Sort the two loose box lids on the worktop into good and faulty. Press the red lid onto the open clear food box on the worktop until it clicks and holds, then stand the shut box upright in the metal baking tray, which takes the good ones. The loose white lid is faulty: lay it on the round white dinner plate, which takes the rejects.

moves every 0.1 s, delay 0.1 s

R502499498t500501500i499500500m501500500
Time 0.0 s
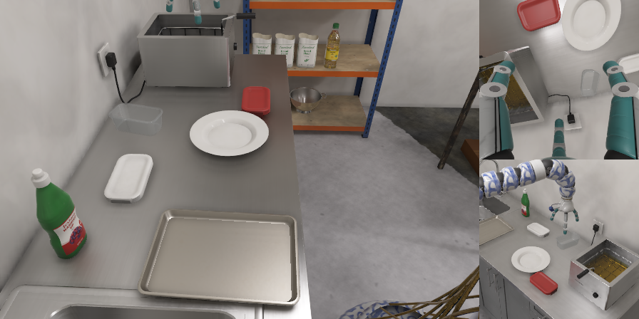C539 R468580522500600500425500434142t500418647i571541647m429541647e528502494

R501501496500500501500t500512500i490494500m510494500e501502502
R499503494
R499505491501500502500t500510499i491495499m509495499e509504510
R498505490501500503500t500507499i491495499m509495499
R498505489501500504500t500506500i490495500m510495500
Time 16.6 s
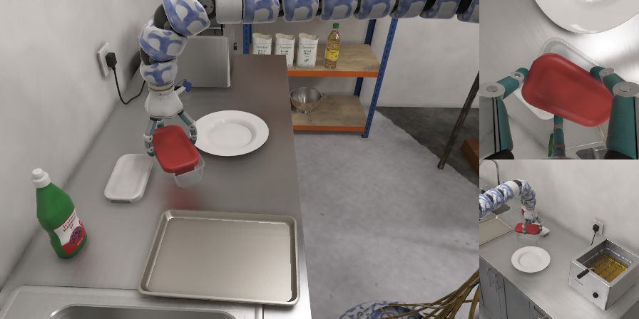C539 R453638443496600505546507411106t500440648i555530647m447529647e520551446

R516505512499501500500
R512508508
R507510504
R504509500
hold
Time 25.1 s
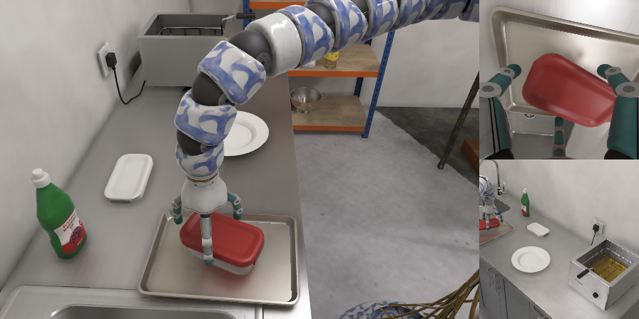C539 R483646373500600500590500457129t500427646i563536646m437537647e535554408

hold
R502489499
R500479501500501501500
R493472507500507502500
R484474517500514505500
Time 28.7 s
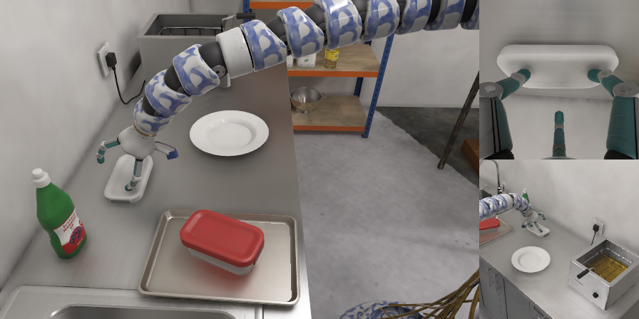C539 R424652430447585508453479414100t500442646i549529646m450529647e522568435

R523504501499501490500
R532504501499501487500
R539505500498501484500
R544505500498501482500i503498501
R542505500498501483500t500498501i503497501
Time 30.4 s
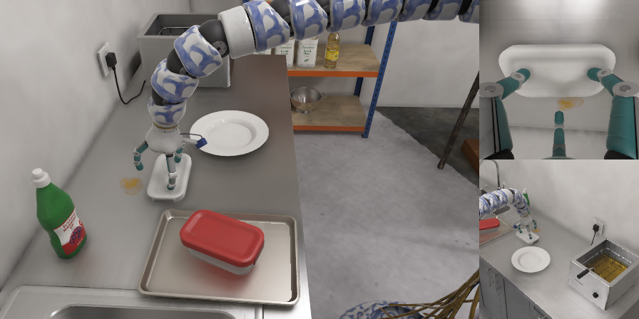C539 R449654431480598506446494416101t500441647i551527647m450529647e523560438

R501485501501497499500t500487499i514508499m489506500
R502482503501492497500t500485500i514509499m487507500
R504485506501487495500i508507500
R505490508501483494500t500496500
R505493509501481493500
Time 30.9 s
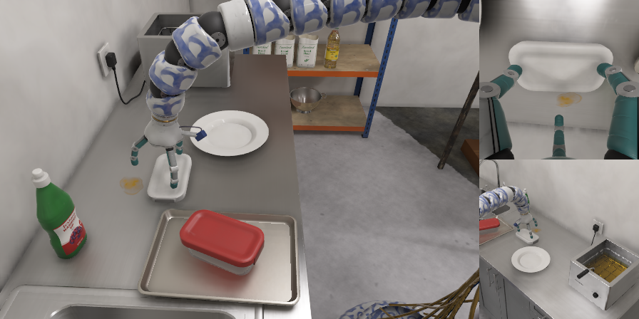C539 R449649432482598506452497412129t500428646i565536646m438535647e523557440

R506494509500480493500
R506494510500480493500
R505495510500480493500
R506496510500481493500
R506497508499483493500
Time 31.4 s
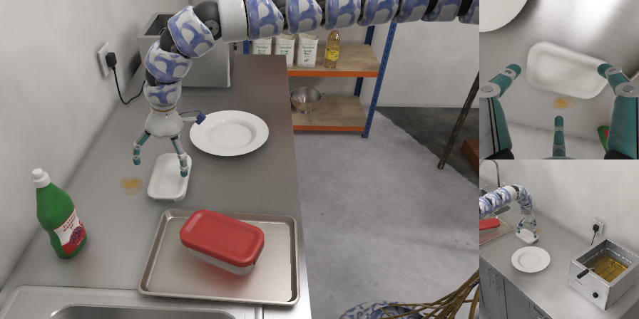C539 R451647436490599502478500403130t500427646i564537647m437536647e521557443

R504497506499487495500
hold
R502499501
hold
R501499500
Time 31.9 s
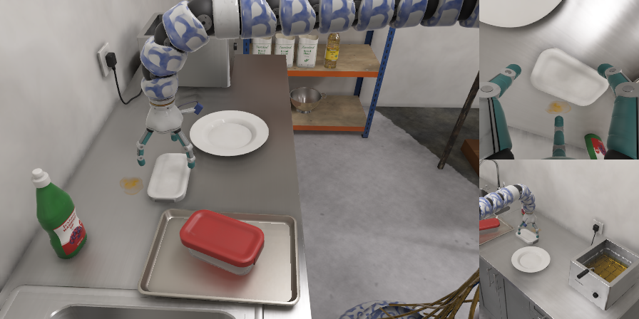C539 R453646438497600500495500400130t500427646i564537647m437536647e519558443

R501499500
R501500500
R501507500
R502515500
R502523500500499500500
R502527500t500508501i495497500m505498500
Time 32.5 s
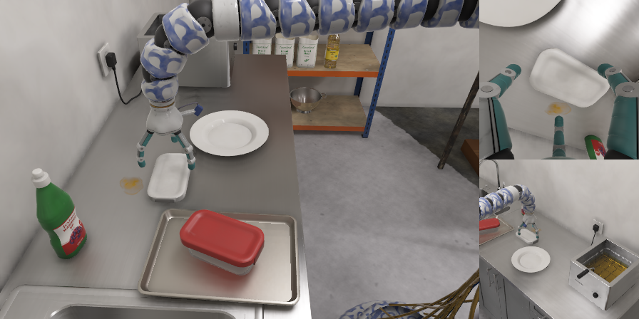C539 R453648438497600500495500400130t500427646i564537647m437536647e519559443

R502525499t500516500i490494500m510495500
R502521500t500514500i490494500m510495500
R501512500500500500500t500507500i490494500m509494500
R501506500t500498500i499500500m499500500
Rt500495501i493497501m507497501
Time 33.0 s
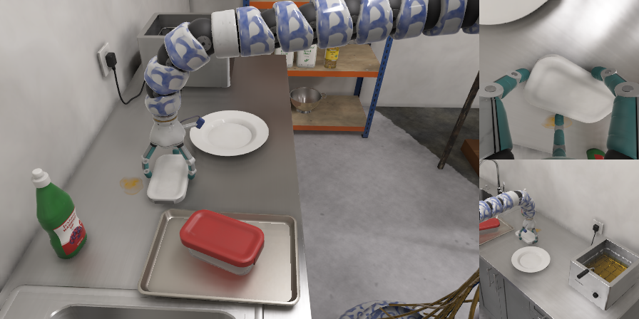C539 R453658438497600500495500400108t500441647i555531646m445532647e518566441

Rt500502501i486493501m514493501
Rt500508501i480489500m520489500
hold
Ri481492500m519492500
Rm519493500
Rm519494500
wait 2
Re497493500
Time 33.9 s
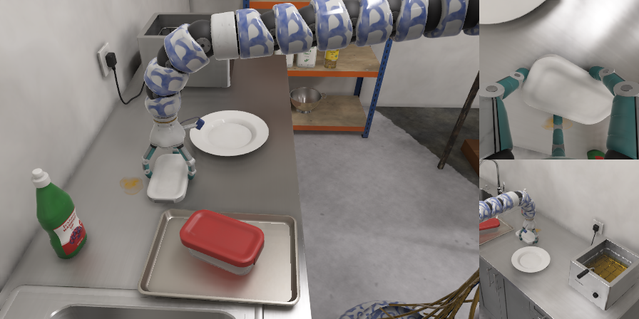C539 R453658438497600500495500400106t500440648i554528646m446528647e518567441

Re495486499
Re492483498
R501500500e493484496
Ri480493500e494487495
Re495490494
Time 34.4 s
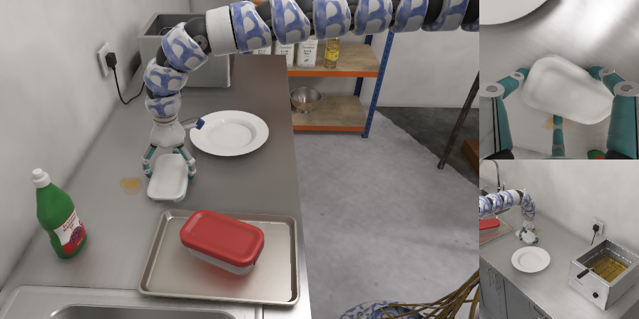C539 R453658439497600500495500400105t500440648i554528646m446528647e516562440

Rm519494500e496492493
hold
Re497497491
hold
Rm520495500
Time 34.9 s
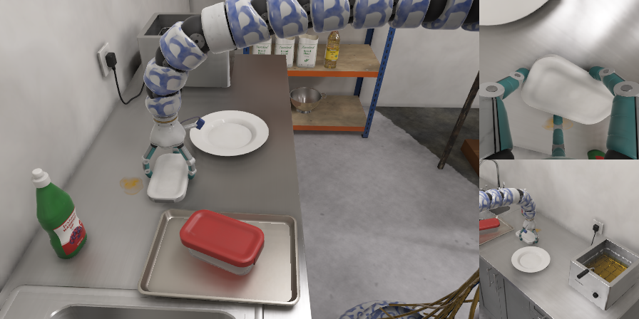C539 R453658438497600500495499400105t500440648i554528646m446528647e515558438

Re500503491
hold
Ri480493500e501506489
hold
R501500499e503510491
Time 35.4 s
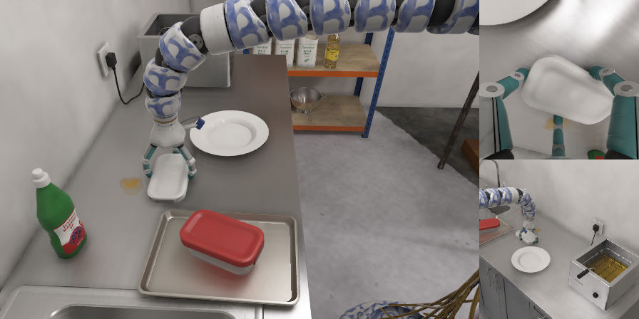C539 R453658438497600499495499400105t500440648i554528646m446529647e514558435

R501500499i480494500e504511492
Re506516491
hold
Re505520495
Re508522496
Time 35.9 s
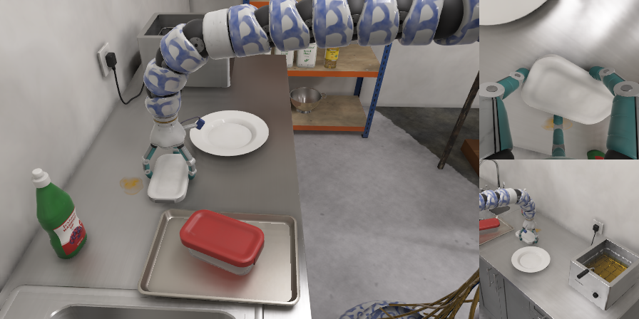C539 R453658438498600500495499400105t500440648i554528646m446529647e516561432

R501500500e507524498
R501500500e507520500
Re505518502
Rm520495500e505518504
Re505517505
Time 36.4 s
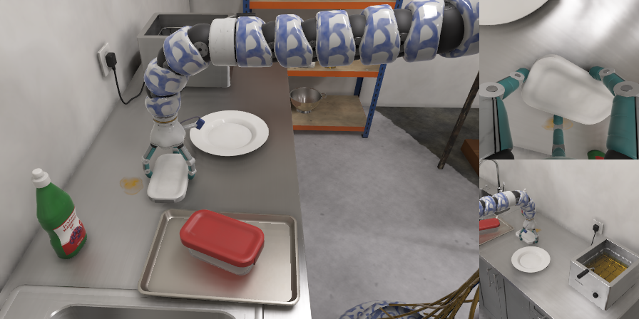C539 R453658439498600500495500400105t500440648i554529646m446529647e518569431

R501493499
R501484500i479494500
R503475503
R508471509
R516474518
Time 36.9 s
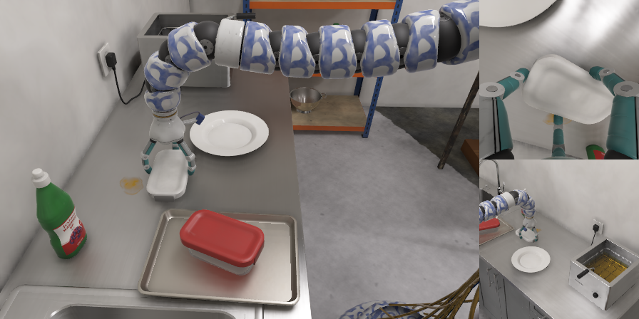C539 R454654439497600500495500400105t500440648i554529647m446529647e521574432

R524481529
R530491537
R531497538
R528499534
R525499530
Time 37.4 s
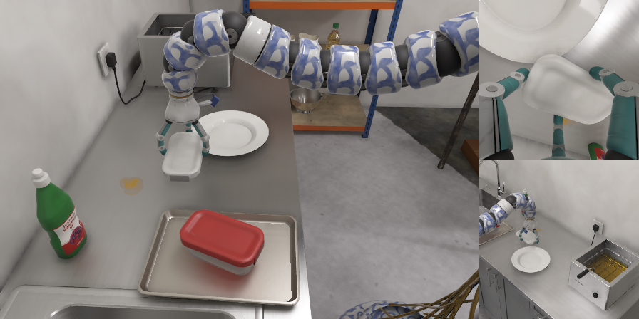C539 R464648451497600500495500400105t500440648i554529647m446529647e530584442

R524499530e518504525
R526499532500500499500m521495500e521499526
R529499535e525495528
R533496541e531495534
R538496546i479495500e535496539
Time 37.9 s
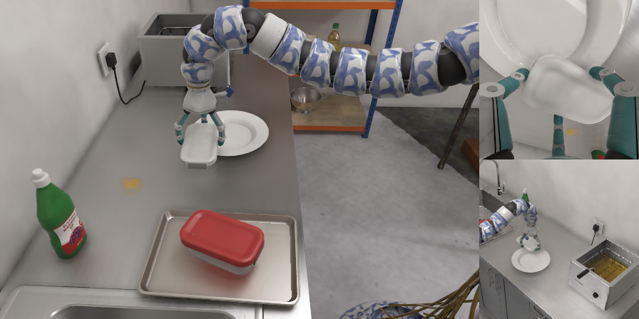C539 R474648464497600500495500400105t500440648i554529647m446529647e538588453

R540499548e536498541
R540501548e536499541
R534500542i478494500e531500537
R527500532e523501529
R518501520t500505500e515501518
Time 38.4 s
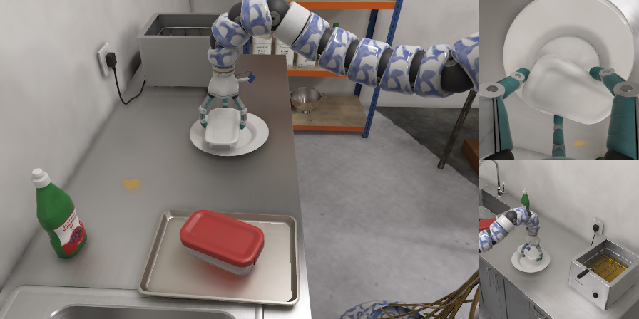C539 R489648483497600500496500400105t500441648i554529647m446529647e554587470

R509499510
hold
hold
hold
R500506499
R501512499
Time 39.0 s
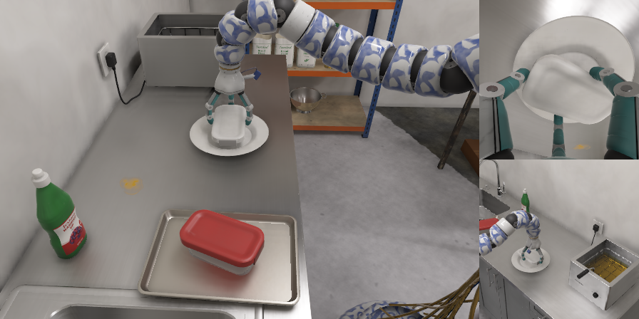C539 R492648487497600500496500400105t500441648i554529647m446529647e557587475

R501517499
R501517499
R501512499
hold
hold
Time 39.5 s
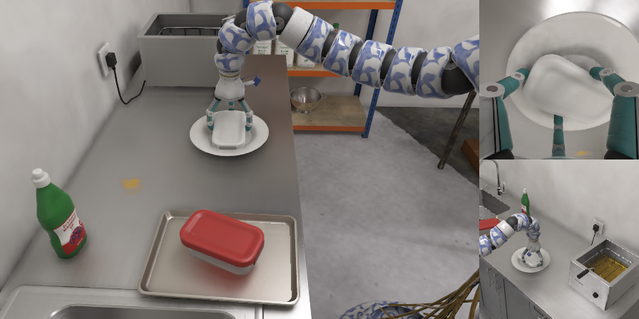C539 R492654487498600500496500400105t500441648i554529647m446529647e558591474

hold
Rt500503501i489497501m511498501
Rt500500501i500500501m500500501
Rt500498500i502501500m498501500
Rt500496500i503502500m497502500
Rt500488499i508506500m492506500
Ri508507500m491507500
Rt500492499i505505500m495504500
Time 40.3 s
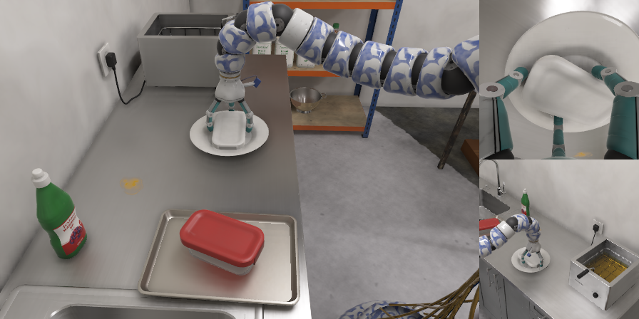C539 R492654487498600500496500400116t500435648i558532647m442532647e558591474

Rm499501499
Rm501500499
hold
R499494499
R497484500
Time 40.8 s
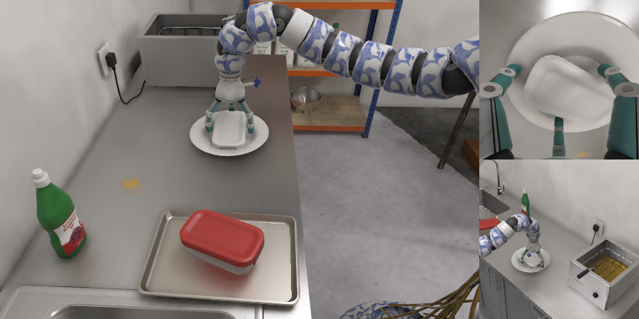C539 R492654487497600500495500400130t500427647i563537647m437536647e558591475

R495471501e491479496
R492458502e486466490
R490451502e482456481
R490450502e479452474
R491452501e479453471
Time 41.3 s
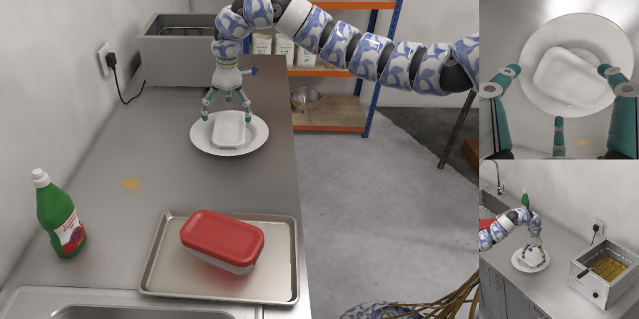C539 R490643488497600500495500400130t500427647i563537647m437536646e554582472

R493459501e480459473
R494467500e483467478
R496478500e488479486
hold
hold
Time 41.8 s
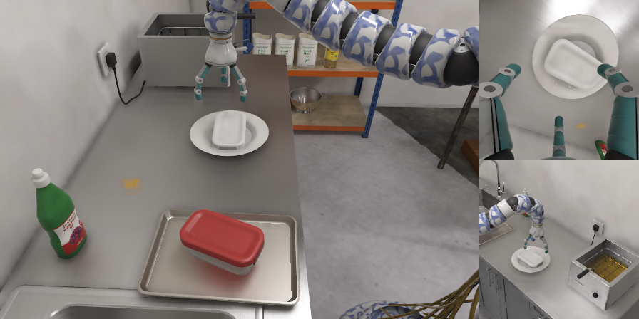C539 R486627489497600499495499400130t500427647i563537647m437536646e547566463

hold
hold
hold
hold
hold
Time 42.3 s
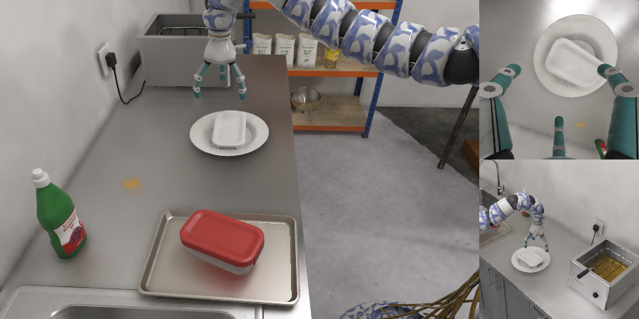C539 R486626489497600500496500400130t500427647i563537647m437536646e547565462

hold
hold
hold
hold
hold
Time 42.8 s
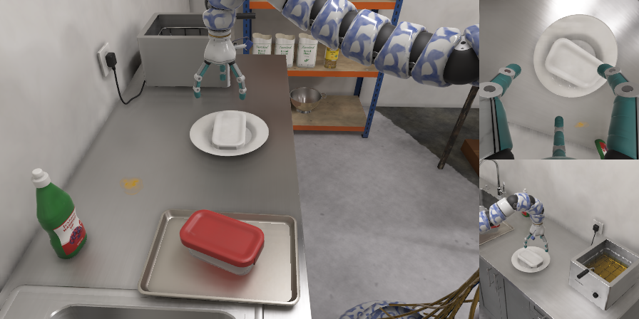C539 R486626489498600500496500400130t500427647i563537647m437536646e547565462

done
